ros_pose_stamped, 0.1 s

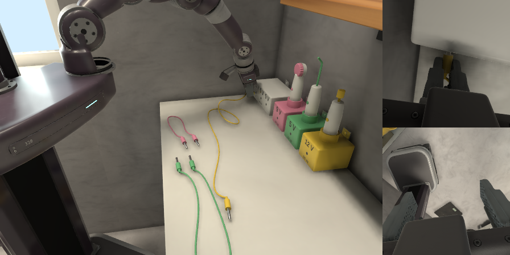R 261 -358 262, 0 0 -100, 0 -100 0, 94. L 414 642 39, 10 38 -92, 48 -83 -29, 12. Base. Camera 584 -339 477, -35 78 -52, 92 38 -4
right_pose: {position: {x: 0.2607, y: -0.3579, z: 0.2617}, orientation: {x: -1.000, y: 0.000, z: 0.000, w: 0.000}}
right_gripper: {position: 0.0940}
left_pose: {position: {x: 0.4135, y: 0.6423, z: 0.0394}, orientation: {x: -0.951, y: -0.232, z: -0.098, w: 0.177}}
left_gripper: {position: 0.0125}
base: {forward: 0.0000, left: 0.0000, turn_left: 0.000}

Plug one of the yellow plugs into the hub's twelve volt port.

right_pose: {position: {x: 0.2610, y: -0.3574, z: 0.2617}, orientation: {x: -1.000, y: 0.000, z: 0.000, w: 0.000}}
left_pose: {position: {x: 0.4249, y: 0.6503, z: 0.0399}, orientation: {x: -0.951, y: -0.231, z: -0.104, w: 0.180}}
left_gripper: {position: 0.0000}
base: {forward: 0.0001, left: 0.0001, turn_left: -0.001}
